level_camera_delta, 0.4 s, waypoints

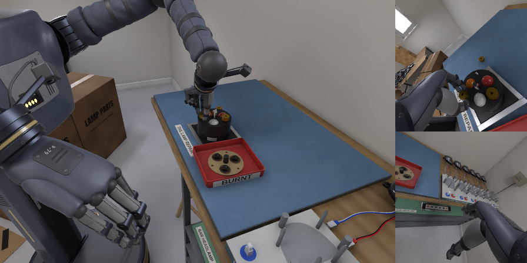R -132 289 195, 0 100 0, 98 0 -18, 96, tips 15 -12 123, 21 106 124, 4 106 125, -13 107 122, -28 104 102. L 20 391 633, 0 100 0, 28 0 -96, 27, tips 15 -26 124, 24 -68 126, 6 -68 125, -10 -40 66, -21 -39 59. Base. Camera 497, 1 59 81, 100 -1 0

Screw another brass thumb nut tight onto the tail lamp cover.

R500500500 L500501500500500500498t500498500i500503500m500502500r500500499l500500500 B500500500
